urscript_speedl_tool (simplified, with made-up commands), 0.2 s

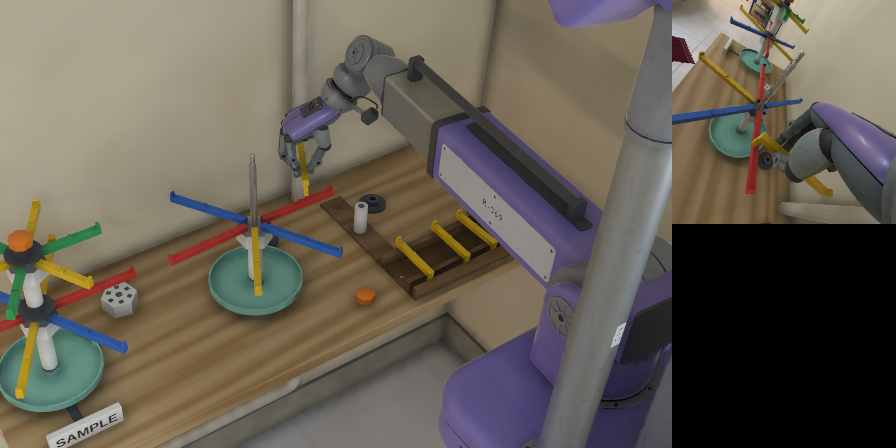R -19 1080 1362, 1 100 0, -98 1 -18, 7, tips 15 37 121, 23 60 122, 7 58 123, -7 29 63, -17 31 56. Base. Camera 1297, 2 66 75, 100 -3 0

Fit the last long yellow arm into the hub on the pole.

speedl(in_tool([0.012, 0.255, 0.036, -0.01, -0.01, 0.26]), a=5)
rq_move(255)
set_thumb([0.000, 0.000, 0.000])
set_index([0.000, 0.000, 0.000])
set_middle([0.000, 0.000, 0.000])
set_ring([0.000, 0.000, 0.000])
set_little([0.000, 0.000, 0.000])
set_base([0.000, 0.000, 0.00])
